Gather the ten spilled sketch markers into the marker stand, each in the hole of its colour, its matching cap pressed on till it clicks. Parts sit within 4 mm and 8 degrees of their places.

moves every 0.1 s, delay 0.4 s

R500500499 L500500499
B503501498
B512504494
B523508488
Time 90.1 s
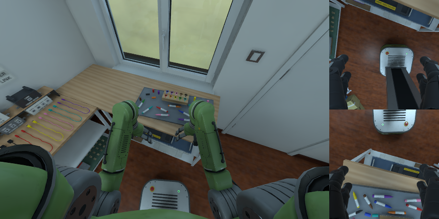C553 R535654311500600500400500507126t518426647i518574647m482574647r482426647e550618241 L463654311500600500600500493126t518574647i518426647m482426647r482574647e451618240

B534513483
B544516478
B551518475
B555519472
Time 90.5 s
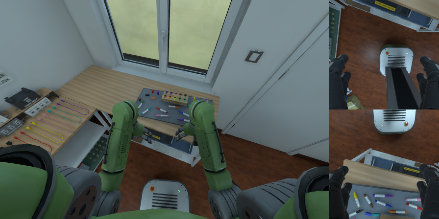C553 R535654312500600500400500507126t518426647i518574647m482574647r482426647e549619242 L463654312500600500600500493126t518574647i518426647m482426647r482574647e451618241

B557519471
B556519471
B552518474
B546516477
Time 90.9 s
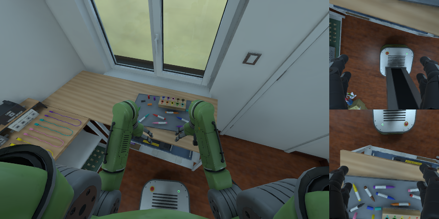C553 R535654312500600500400500507126t518426647i518574647m482574647r482426647e551619239 L463654311500600500600500493126t518574647i518426647m482426647r482574647e452618237

B538513481
L501498497 B528510485
B517506491
hold
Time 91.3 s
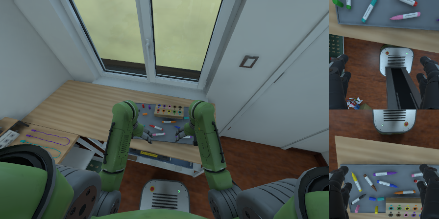C553 R535654311500600500400500507126t518426647i518574647m482574647r482426647e550618238 L463654310500600499600500493126t518574647i518426647m482426647r482574647e452618236

hold
hold
hold
hold
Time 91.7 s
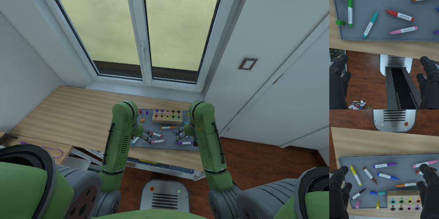C553 R536654310500600499400500507126t518426647i518574647m482574647r482426647e550618238 L463654310500600499600500493126t518574647i518426647m482426647r482574647e452618237

hold
hold
hold
hold
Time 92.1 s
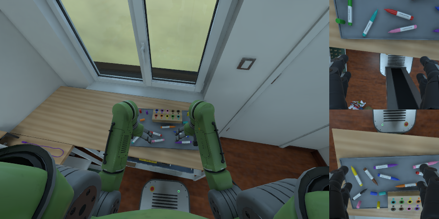C553 R535654312500600500400500507126t518426647i518574647m482574647r482426647e549619242 L463654311500600500600500493126t518574647i518426647m482426647r482574647e451618241

R505499510501491500500t500501500i500499500m500499500r500501500 L498499512502494500500t500499500i500501500m500501500r500499500
R510499525502480501500t500507500i500494500m500494500r500506500 L494499529503485500500t500493500i500507500m500507500r500493500
R518500537503471501500t500512500i500488500m500488500r500512500 L488500543504472499500t500488500i500512500m500512500r500488500
R527501543504465500500t500511500i500489500m500489500r500511500e501502530 L481500549505461498500t500489500i500512500m500512500r500488500e502508521
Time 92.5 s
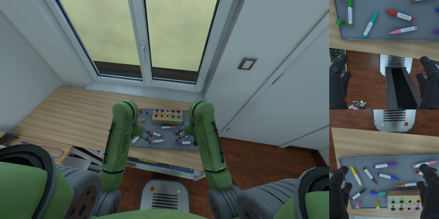C553 R535654311500600500400500507126t518426647i518574647m482574647r482426647e550618241 L463654311500600499600500493126t518574647i518426647m482426647r482574647e451618240

R535500541505463499500t500509499i500489499m500489499r500511499 L472499549505456497500t500491500i500511500m500511500r500489500
R541498534506463498500t500506500i500489500m500489500r500511500 L465498544505455496500t500494500i500511500m500511500r500489500
R545498526507464497500t500505500i500489500m500489500r500511500e510501518 L458498537506455495500t500495500i500511500m500511500r500489500e491505529
R548499521507466496500t500505500i500488500m500488500r500512500e512503515 L453498532507457495500t500495500i500511500m500511500r500489500e494500512
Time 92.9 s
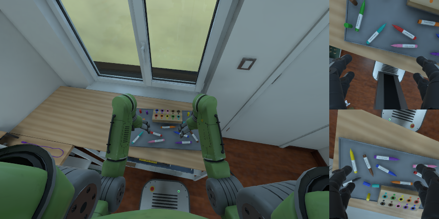C553 R541654323499600502403499475114t518435647i518565647m482565647r482435647e549618248 L459654325500600504597499523114t518565647i518435647m482435647r482565647e452620250

R551499516506469496500t500506500i500489500m500489500r500511500 L449498527506459495500t500493500i500511500m500511500r500489500
R553498513506471495500t500508500i500489500m500489500r500511500 L447498523505462495500t500492500i500511500m500511500r500489500
R554499509506473494500t500509500i500488500m500488500r500512500 L451499517504469495500t500492500i500511500m500511500r500489500
R553499506505475494500t500509500i500488500m500488500r500512500 L458499512504477497500t500491500i500512500m500512500r500488500
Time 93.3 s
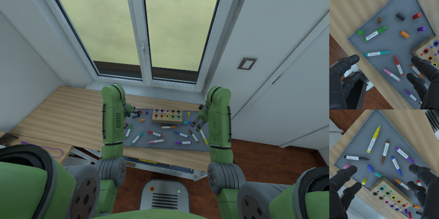C553 R559654337498600509430505429093t518443647i518552647m482552647r482448647e552617258 L444654342502599511563490577093t518557647i518448647m482448647r482552647e450621263

R548499503504478494500t500509500i500488500m500488500r500512500 L467499507503486498500t500491500i500512500m500512500r500488500
R540499501504482495500t500509500i500488500m500488500r500512500 L477499503502493499500t500491500i500512500m500512500r500488500
R530499499503488496500t500511500i500495500m500495500r500505500 L488499500t500490500i500505500m500505500r500495500
R522499498502492497500t500512500i500495500m500495500r500505500 Lt500488500i500506500m500506500r500494500
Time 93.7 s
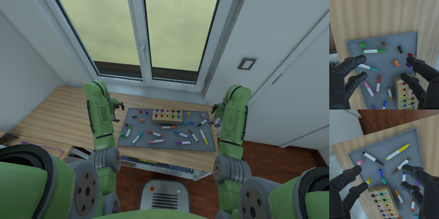C553 R581654343499599516466515407070t518453647i518539647m482539647r482461647e558617263 L423653352502598518517482597071t518548647i518460647m482460647r482540647e444621272

R512499499501496498500t500512500 Lt500488500
R504500499t500508498i500484496m500484496r500516496 Lt500491498i500516496m500516496r500484496
Rt500502500i500499500m500499500r500501500 Lt500498500i500501500m500501500r500499500
Rt500501500 Lt500498500
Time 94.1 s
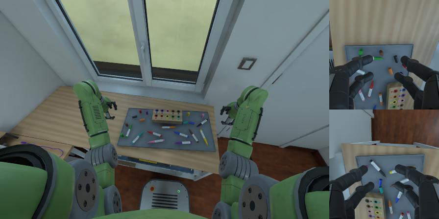C553 R597653344501598520490520403047t518465647i518528647m482528647r482472647e564615265 L414653354502598520507480598048t518536647i518472647m482472647r482529647e439621275

hold
L500499499
R500499498t500501500 Lr500501500
L500499499
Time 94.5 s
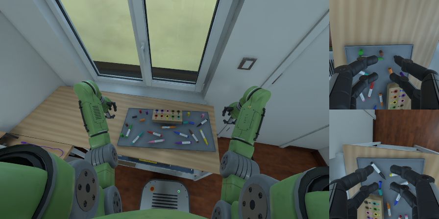C553 R599653344501598521493521402030t518474646i518520646m482520646r482480646e565615265 L414653354502598520507480598031t518527646i518480646m482480646r482520646e439621275

hold
hold
R500501499 L500501499
R500506499e500506500 L500506499e499516504
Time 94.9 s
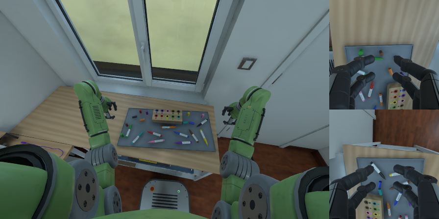C553 R599653344501598521493521402035t518474646i518525647m482525647r482475647e565615265 L414653354502598520507480598034t518525647i518475647m482475647r482525647e439621275

R500514499e499514499 L500514499e499524504
R499522499e500523500 L500521499e499526502
R499525500e500526500 L500525499e500525500
R500529499e500527500 L500529499e501527499
R500526499e500525500 L500527499e500526500
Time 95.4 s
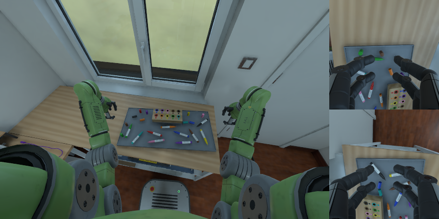C553 R599653344501598521493521402034t518475646i518525647m482525647r482475647e565614265 L414653354502598520507480598034t518525647i518475647m482475647r482525647e439621276

R500523498e500524500 L500523499e500524500
R500521499e500523500 L500521499e500522501
R500521499e500522501 L500521499e500522501
R500518499e500520501 L500518499e500521501
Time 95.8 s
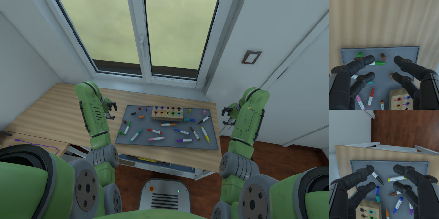C553 R599655344501598520493521402034t518475646i518525647m482525647r482475647e565614265 L414655354502598520507480598034t518525647i518475647m482475647r482525647e439623276

R500512499e501516501 L500511499e500515502
L500504499
hold
hold
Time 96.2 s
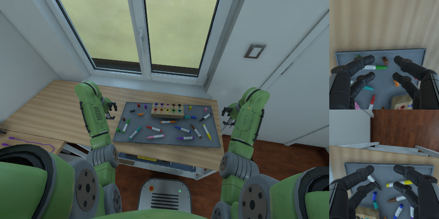C553 R599655344501598521493521402034t518475646i518525647m482525647r482475647e565615265 L414655354502598520507480598034t518525647i518475647m482475647r482525647e439623276

hold
hold
L512501496499499501500
L526504493497497501500
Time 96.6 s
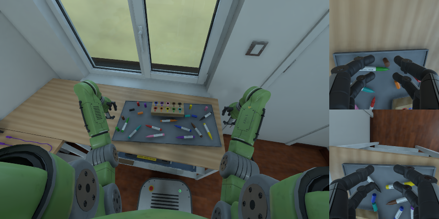C553 R599654344501598521493521402034t518475646i518525647m482525647r482475647e565615265 L414654354502598520507480598034t518525647i518475647m482475647r482525647e439624276

L539507490495496501500
L546509488495495501500
L550511487495495501500
L550512486495495501500
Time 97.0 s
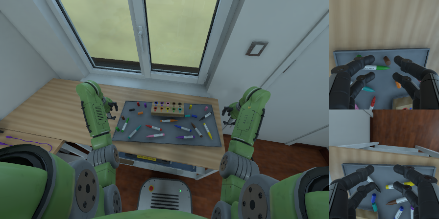C553 R599654344501598521493521402034t518475646i518525647m482525647r482475647e565615265 L418654353501598519506481598034t518525647i518475647m482475647r482525647e440624275

L549512485494495500500
L548511483495495500500
L547509481496496500500
L546508478497496499500
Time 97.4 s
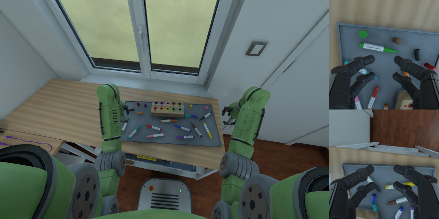C553 R599654344501598521493521402034t518475646i518525647m482525647r482475647e564616265 L437658348497599512499488599034t518525647i518475647m482475647r482525647e447626271

L544508475497496498500
L542508473497496497500
L537507475497497497500
L530506479498498498500
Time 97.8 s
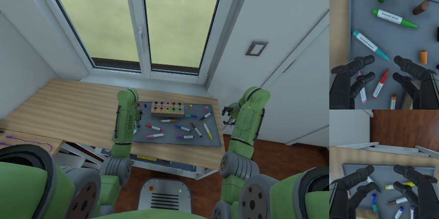C553 R599654344501598521493521402034t518475646i518525647m482525647r482475647e564615265 L458663341496600505492495600034t518525647i518475647m482475647r482525647e453628266

L522507485498499498500
L514508491499499498500
L506506495
hold
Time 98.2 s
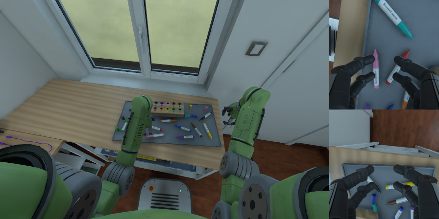C553 R599654344501598521493521402034t518475646i518525647m482525647r482475647e564616265 L475666330498600501487498599034t518525647i518475647m482475647r482525647e456630260

hold
hold
hold
L500513499t500497500i500503500m500503500r500497500
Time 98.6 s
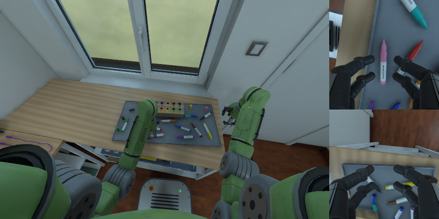C553 R599654344501598521493521402034t518475646i518525647m482525647r482475647e564616265 L480669327499600500486500599034t518525647i518475647m482475647r482525647e456632258

L500526499t500495500i500506500m500506500r500495500e498512496
L499526499t500495500r500495500
L499519499t500495500i500506500m500506500r500495500
L499511499t500495500i500506500m500506500r500495500
L499505499t500495500i500506500m500506500r500495500
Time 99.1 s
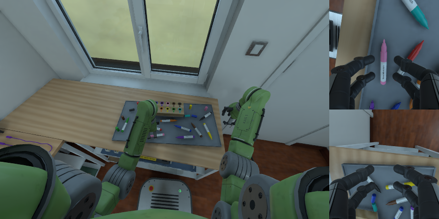C553 R599654344501598521493521402034t518475646i518525647m482525647r482475647e564616265 L480671327500600500486500599033t518525647i518475647m482475647r482525647e456634258

L499502499t500495500i500506500m500506500r500495500
Lt500495500i500506500m500506500r500495500
Lt500499500i500501500m500506500r500495500
Lt500498499i500503499m500503499r500498499
